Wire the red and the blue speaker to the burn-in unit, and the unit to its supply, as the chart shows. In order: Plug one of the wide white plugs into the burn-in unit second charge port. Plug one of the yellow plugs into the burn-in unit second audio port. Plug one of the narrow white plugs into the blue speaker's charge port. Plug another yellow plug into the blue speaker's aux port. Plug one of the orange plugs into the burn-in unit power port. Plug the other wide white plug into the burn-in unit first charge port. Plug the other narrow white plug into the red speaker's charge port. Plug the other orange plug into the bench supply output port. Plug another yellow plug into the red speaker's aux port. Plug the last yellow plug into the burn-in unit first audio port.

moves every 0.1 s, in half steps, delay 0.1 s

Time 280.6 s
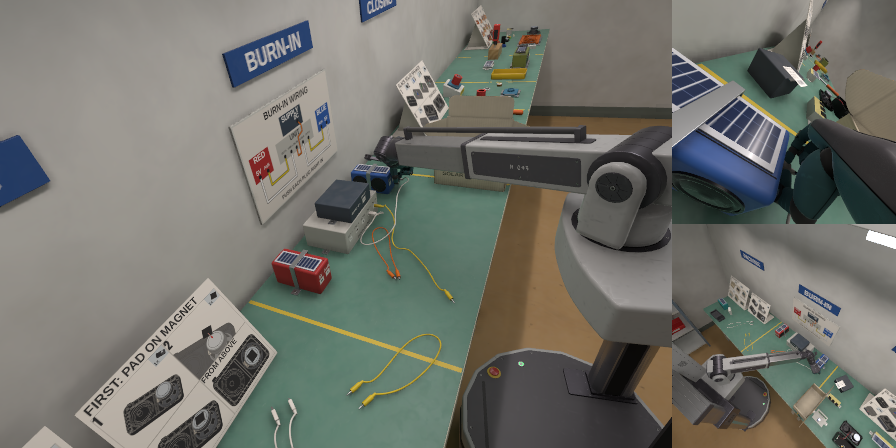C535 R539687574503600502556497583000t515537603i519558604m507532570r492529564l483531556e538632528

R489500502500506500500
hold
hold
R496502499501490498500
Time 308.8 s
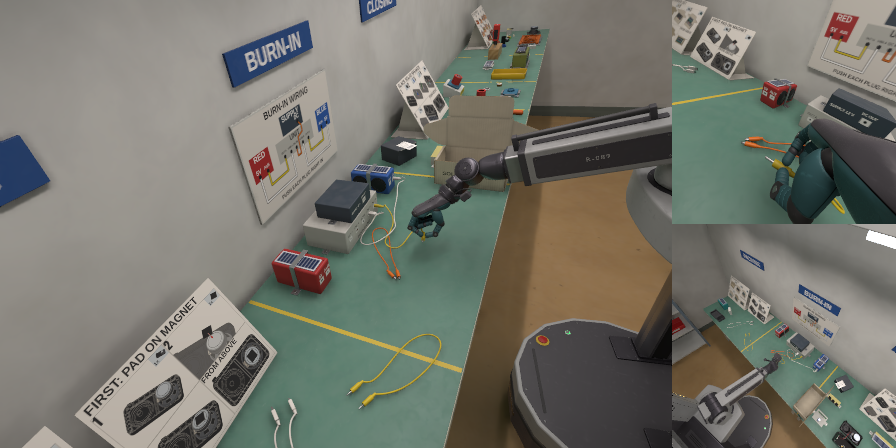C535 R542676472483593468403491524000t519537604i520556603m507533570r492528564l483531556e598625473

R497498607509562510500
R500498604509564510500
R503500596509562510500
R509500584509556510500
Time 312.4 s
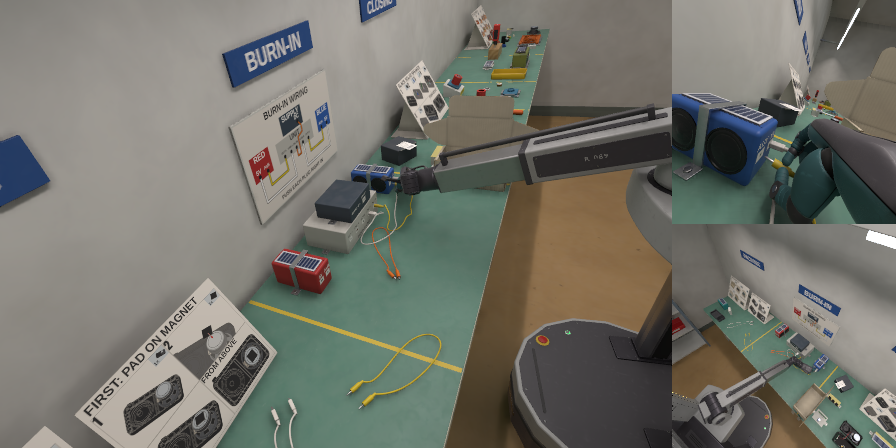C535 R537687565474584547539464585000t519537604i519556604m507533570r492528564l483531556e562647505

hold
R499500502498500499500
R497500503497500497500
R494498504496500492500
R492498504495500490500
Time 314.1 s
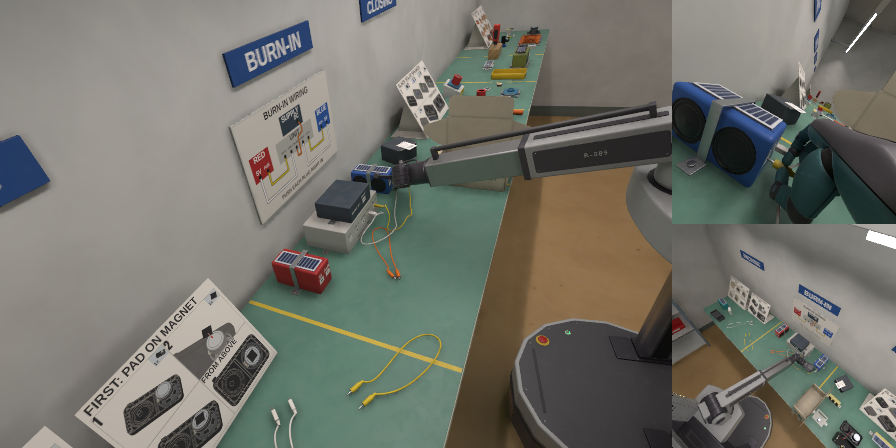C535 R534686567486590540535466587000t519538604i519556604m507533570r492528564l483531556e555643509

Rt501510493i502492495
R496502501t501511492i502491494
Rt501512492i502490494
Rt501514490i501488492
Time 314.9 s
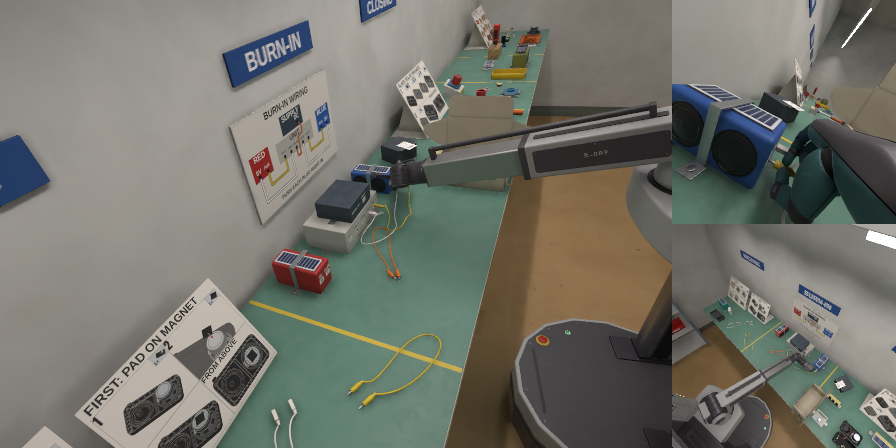C535 R534686567486590541543469585000t518538604i519556604m507533570r492528564l483531556e552643509

R503500499497524509500t502516489i503486491
R500500500498516506500t501506496i501495497r500500499
R499500502t501500500i499500500r500500501l501500500
Rt501499500i500501500r500500501l500500499
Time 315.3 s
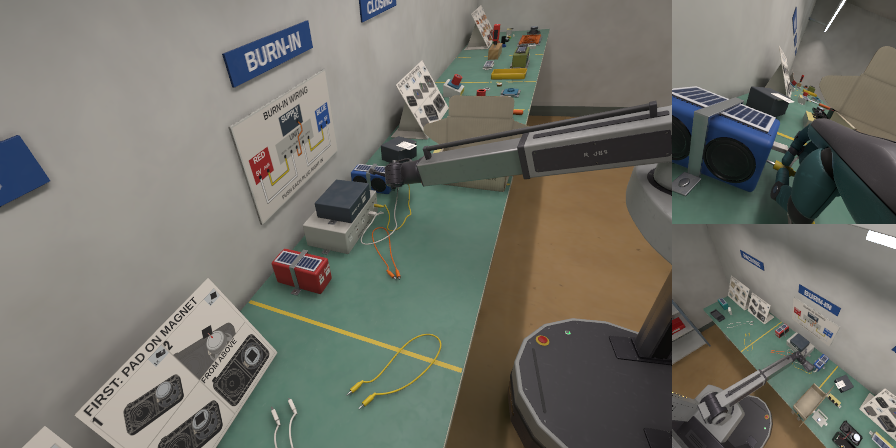C535 R534686566486590541554472580000t518538604i520556604m507533570r492528564l483531556e550642509

Rt501498500r500500499l499500500
Rt500498500i500502500r500500499l500500501
Rt500496500i499503500l500500501
Rt500494501i499507501m500500505r500500503l500500502
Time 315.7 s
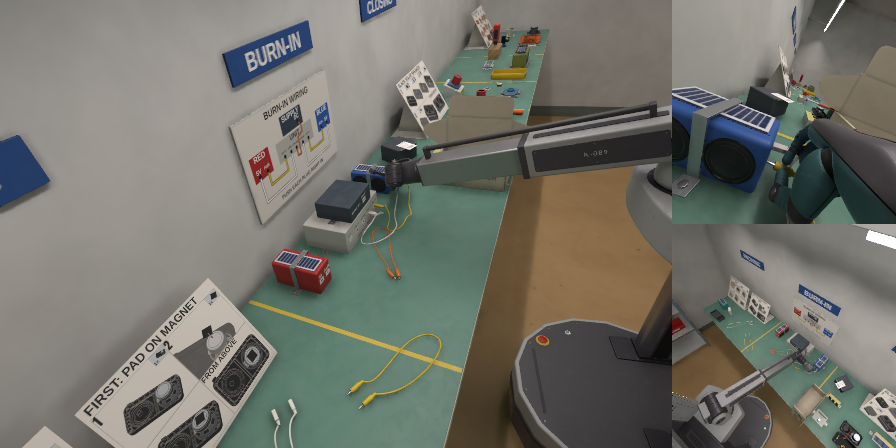C535 R534686567486590541554472579000t519535604i519558604m507533570r492528564l482531556e549642510

Rt499496500m500501508r499501506l500500508
Rt499499499m499502512
Rr499502509l500501509
R502500501507492504500m500502508l500501505
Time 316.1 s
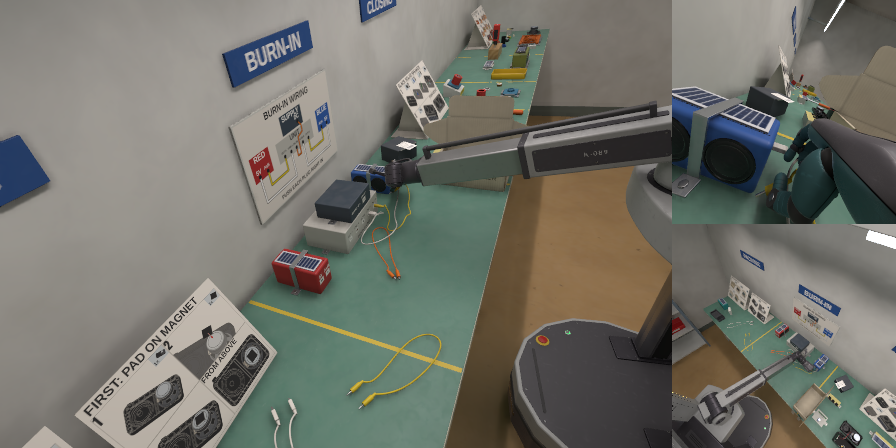C535 R534686567486590541554472579003t518531604i518564605m506534580r492529571l482530563e549642510

R502502501512482508500r500502505l500502504
R503504499516478510500m500501503r500501503l500501502
R503506499516480510500m500501502l500501502
R502504501511488506500l500500503
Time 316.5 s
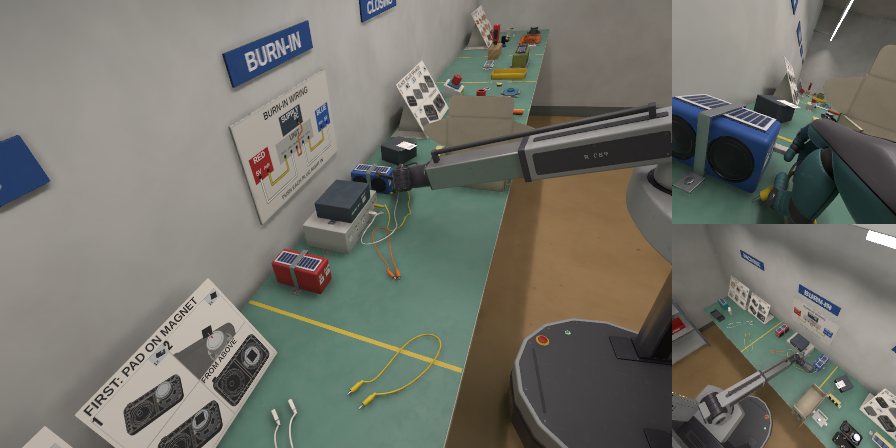C535 R534687567474584547544467583003t518532604i518564605m507535586r491531578l482532568e558646506

R501504503
R499504502500498500500
hold
hold
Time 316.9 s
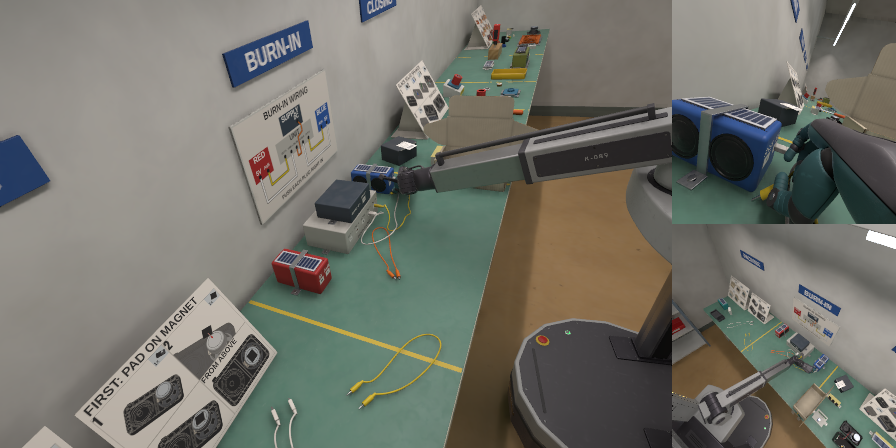C535 R534687567473583548543466584004t518532604i518564605m507536586r491531578l482532570e559647506

Rt500502500i500498499
Rt500505500i500495499
hold
Ri501495499
Ri501495499
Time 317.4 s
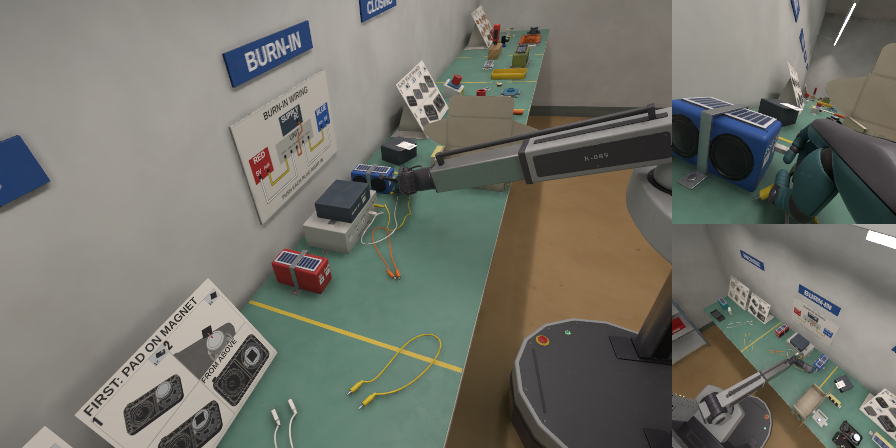C535 R534687567473583548543466584000t518536604i519559604m507536586r491531578l482532570e559647506

Rt500501500i501495499
Rt500502500i501496499
Rt500503500i501496499
Rt500504500i500496499
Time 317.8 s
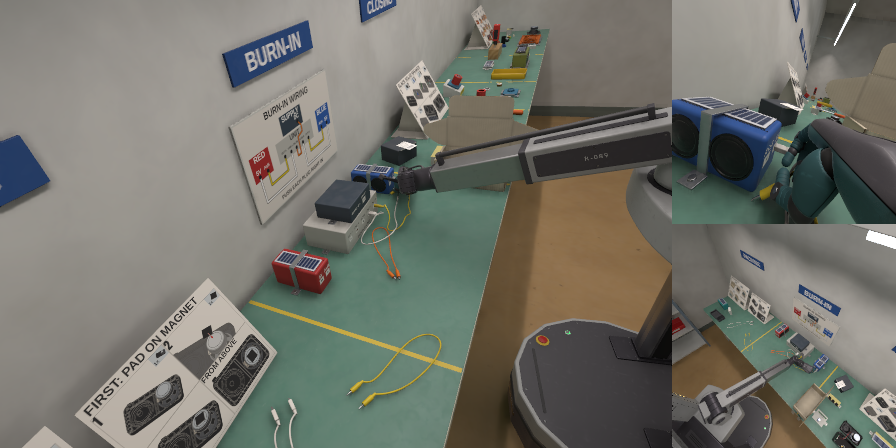C535 R534687567473583548543466584000t518538604i520554603m507536587r491531578l482532570e559647506

Ri500496499
Rt500503500i500497499
Rt500503500
Rt500504499
R500498500t500500499i499504500
R504488495t500496500i499507501
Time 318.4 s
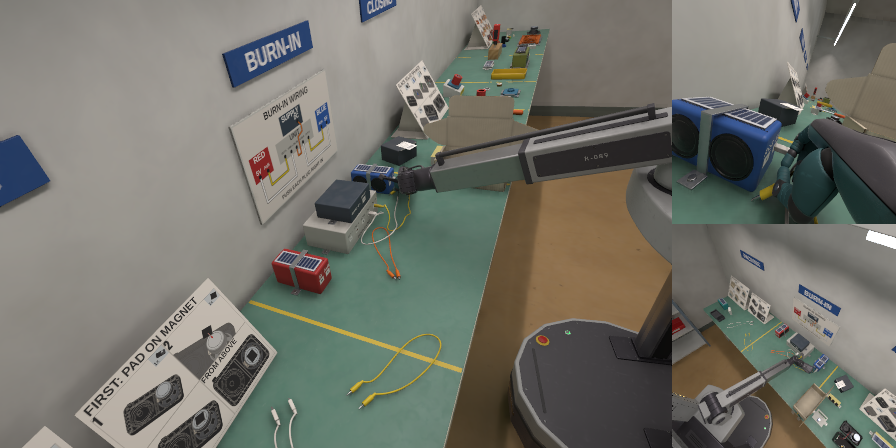C535 R534687567473583548543466584000t517541605i520552603m507536587r491531578l482532570e559647506

R506476489t500493499i499509501m499501500
R508472488497498501500t500490501i498510502
R510474491495496502500i499507501
R513480494489490502500t500496500
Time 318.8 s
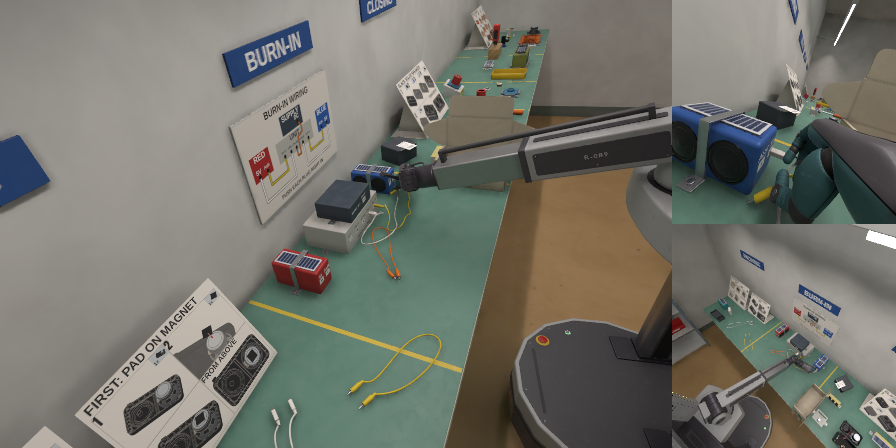C535 R536682565472584547542467585002t517533605i518563605m506537587r491531578l482532570e562642504

R514482496482484502500m500499500
R517482500477480505500
R518482498475480506500
R518482498477480507500
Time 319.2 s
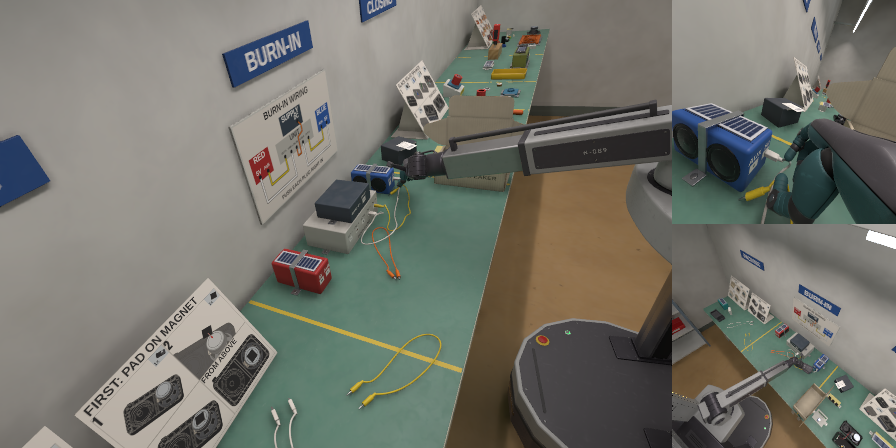C535 R539678564464588531532481593005t517530604i518565605m506536587r491531578l482532570e572633508

R516484497479480506500
R513486498484484505500
R509490499486488504500
R504492499489492501500
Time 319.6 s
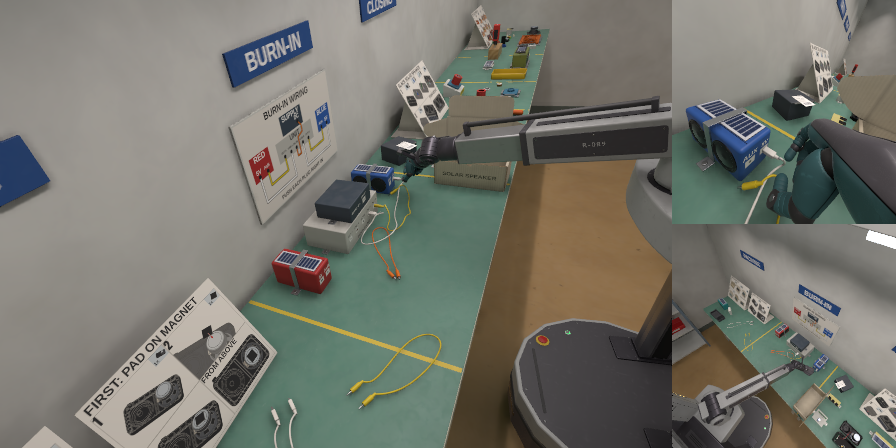C535 R542675562458590513521495598005t517530604i518565605m506536587r491531578l482532570e580626513

R504494501493494502500
hold
R500500500
hold
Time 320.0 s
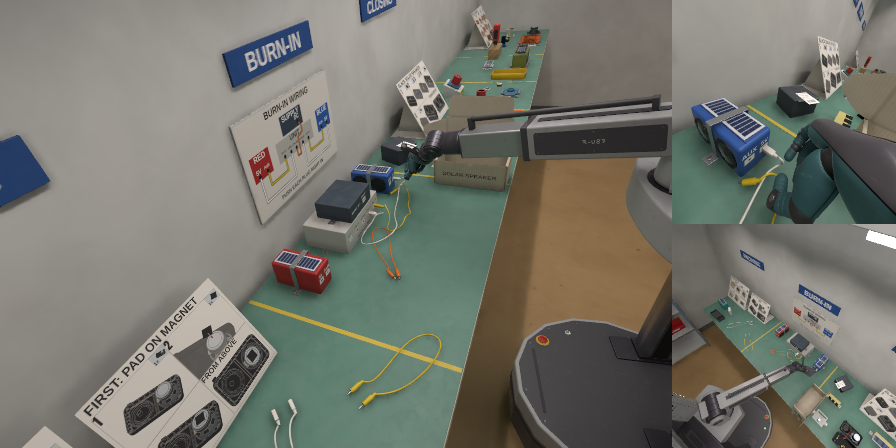C535 R543674562457590508517500599005t517530604i518565605m506536587r491531578l482532570e581625514

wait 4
R501502498
hold
hold
hold
R494502500502500494500
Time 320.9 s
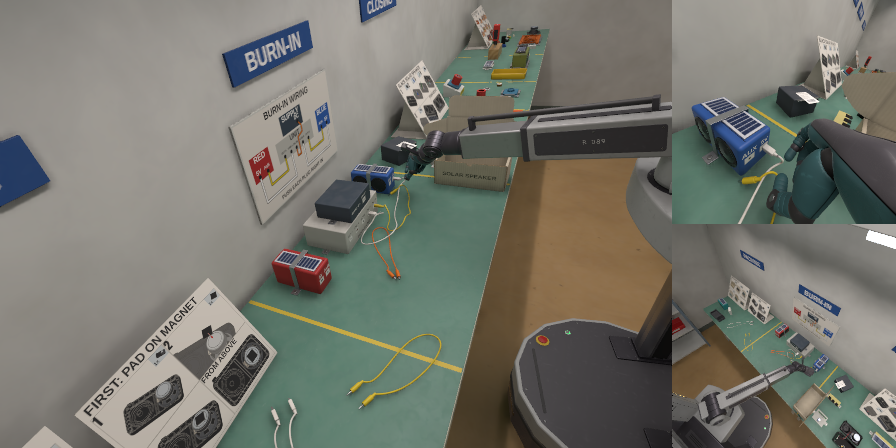C535 R543675562457590508517500599005t517530604i518565605m506536587r491531578l482532570e582625514

R490506499508500490500
R485510499512500485500
R484514499513500481500
R478520497517498476500
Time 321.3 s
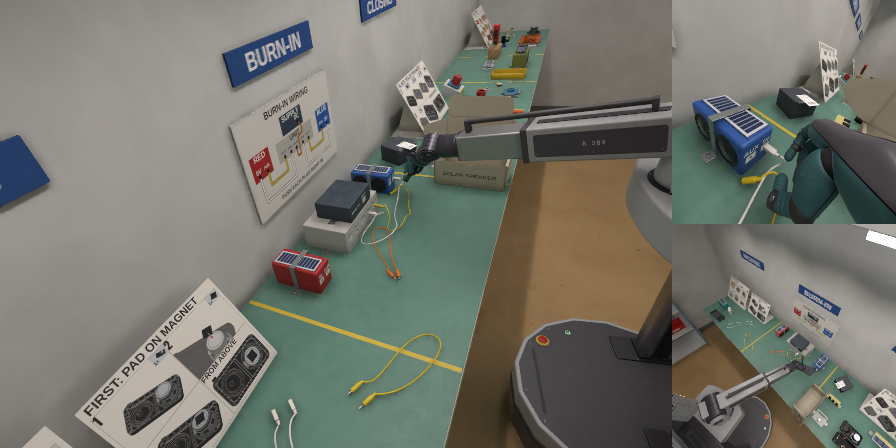C535 R542676562463592512517494598005t517530604i518565605m506536587r491531578l482532570e578627512

R476522496520498473500
R475522493522500474500
R478522497521500476500
R482520498516500478500
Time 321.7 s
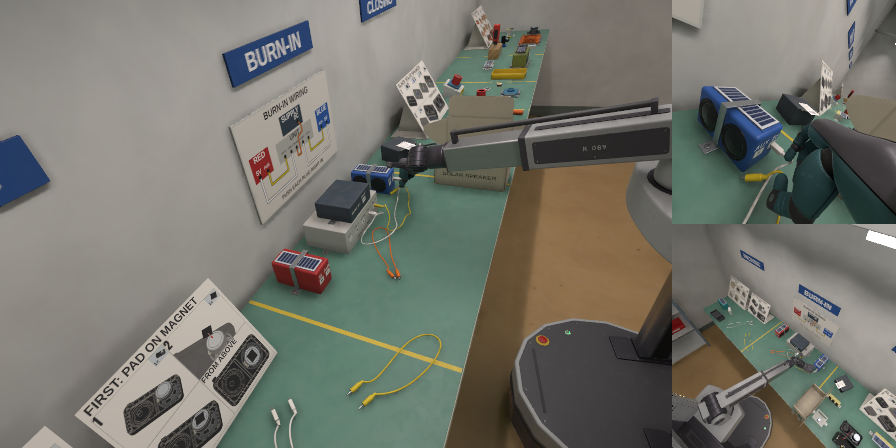C535 R538680561480595525513478597005t517530604i518565605m506536587r491531578l482532570e567633508

R485520501512500485500
R488524504
R490526509501500498500
R492526510
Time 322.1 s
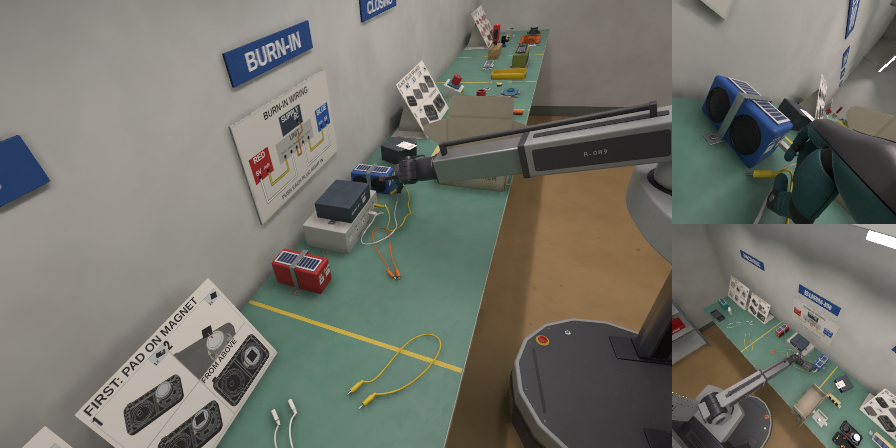C535 R535686562491594533510468594005t517530604i518565605m506536587r491531578l482532570e559641506

R494526511
R497524508
R498520506
R499516504
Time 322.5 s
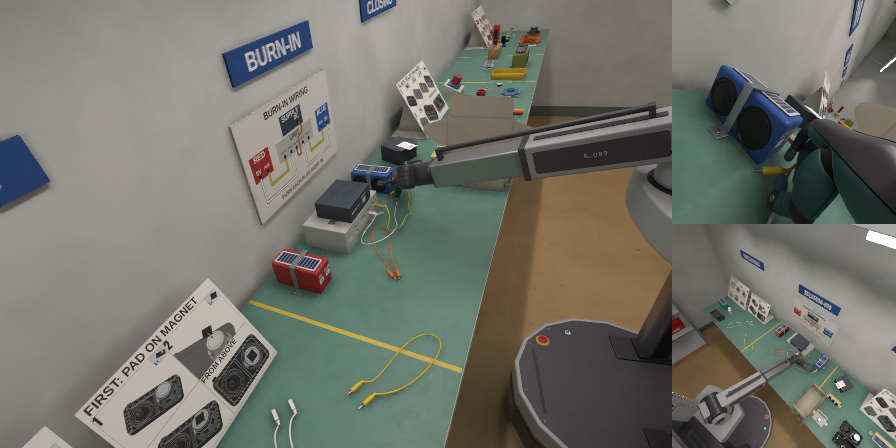C535 R534691564492594533510468594005t517530604i518565605m506536587r491531578l482532570e558645508

R499514504
R499510502
hold
hold
